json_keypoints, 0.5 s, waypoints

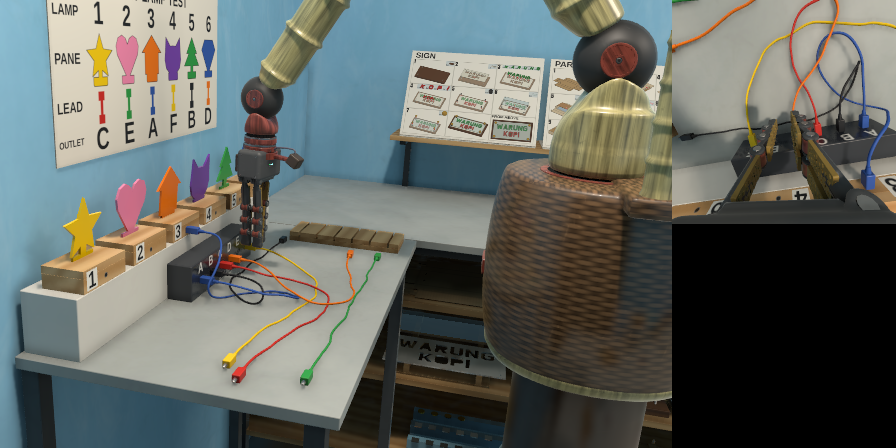R 660 -12 86, 2 0 -100, 13 99 0, 22. Base. Camera 206 1171 471, 23 -94 -27, -97 -25 6
{"arm": {"points": [657.6, -11.4, 205.9, 657.1, -32.7, 86.0, 662.8, 9.0, 85.9]}, "base": [0.0, 0.0, 0.000]}

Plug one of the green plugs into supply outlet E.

{"arm": {"points": [565.8, -91.0, 210.2, 552.1, -106.7, 90.2, 580.3, -75.5, 90.3]}}
